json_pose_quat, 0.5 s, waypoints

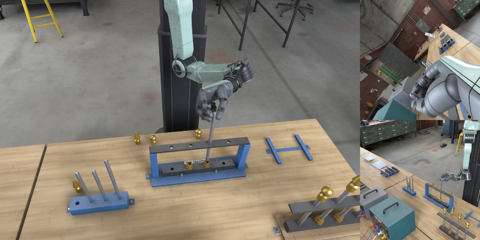R 558 183 315, 99 9 -11, 9 -100 -4, 7, tips 20 40 149, 31 66 150, 8 68 149, -14 52 67. Camera 1143 149 881, -69 -9 -72, -13 99 1
{"arm": {"position": [0.558, 0.183, 0.315], "rotation": [0.045, -0.744, -0.018, -0.666], "gripper": 0.007, "thumb": [0.020, 0.040, 0.149], "index": [0.031, 0.066, 0.150], "middle": [0.008, 0.068, 0.149], "ring": [-0.014, 0.052, 0.067]}}

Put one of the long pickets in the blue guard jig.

{"arm": {"position": [0.557, 0.183, 0.284], "rotation": [0.045, -0.746, -0.019, -0.665], "gripper": 0.000, "thumb": [0.022, 0.051, 0.146], "index": [0.029, 0.060, 0.148], "middle": [0.008, 0.065, 0.148]}}
